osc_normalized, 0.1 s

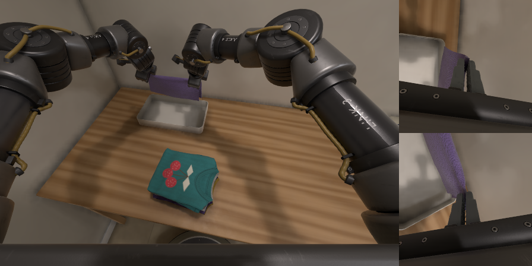R 761 15 214, 64 4 -77, 76 -23 61, 4. L 814 243 214, 66 18 -73, 75 -28 61, 7. Base. Head 0 52. Camera 126 0 644, 61 0 -79, 0 -100 0

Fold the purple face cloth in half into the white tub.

[0.033, -0.004, -0.037, -0.012, -0.019, 0.007, 0.96, 0.018, 0.001, -0.037, -0.012, -0.013, 0.006, 0.90, 0.000, 0.000, 0.000, 0.000, 0.000]
